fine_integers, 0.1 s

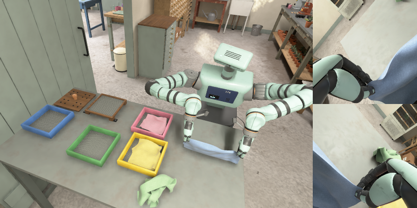R 564 -137 117, -19 0 -98, 98 0 -19, 0, tips 13 35 103, 17 46 104, 4 44 103. L 564 121 117, -19 0 -98, -98 0 19, 0, tips 13 -34 104, 18 -45 105, 4 -44 105. Base. Camera 1223 -118 858, -74 -23 -63, -32 94 4
56421,-13703,11694,-21193,-21186,1982,0,1326,3464,10271,1728,4554,10435,398,4406,10330,56366,12120,11666,21170,-21226,-2057,0,1276,-3409,10360,1765,-4544,10540,417,-4397,10486,0,0,0

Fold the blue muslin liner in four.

56643,-13708,11514,-21164,-21156,2062,0,1358,4215,9963,1674,4004,10193,399,4367,10324,56564,12075,11499,21127,-21185,-2105,0,1381,-4519,9947,1684,-3555,10141,357,-4175,10316,26,3,0
